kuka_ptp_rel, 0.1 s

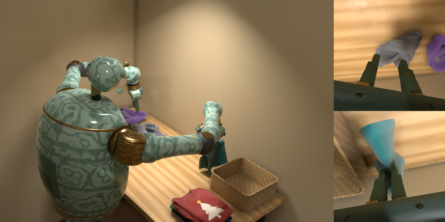R joints 87 16 -74 60 98 -101 73, 655 -128 163, 24 2 -97, -1 100 2, 8. L joints 114 61 -109 99 119 -92 44, 525 358 213, 17 1 -99, 34 94 7, 35. Torso joints 319. Base. Camera -548 -1109 1041, 60 68 -42, 76 -64 6

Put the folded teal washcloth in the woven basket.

R: PTP_REL {A1 -0.23, A2 0.34, A3 0.31, A4 -0.58, A5 0.11, A6 0.30, A7 -1.55}
R: GRIP(5.3)
